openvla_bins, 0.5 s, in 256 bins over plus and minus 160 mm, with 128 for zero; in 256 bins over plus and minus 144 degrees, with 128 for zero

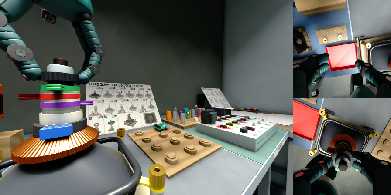R -125 -37 142, 0 100 4, 58 -3 81, 36, tips 0 -27 145, 12 26 146, -12 26 147. L -361 -37 119, 0 100 3, 96 -1 28, 53, tips 0 36 145, 12 -34 146, -12 -35 147. Base. Head -7 2. Camera 196, 0 -100 -4

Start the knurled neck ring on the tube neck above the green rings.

128 128 128 128 130 128 95 128 120 129 128 135 129 128 136 129 128 128 128 128 128 128 109 128 128 128 128 128 128 128 128 128 128 128 128 128 128
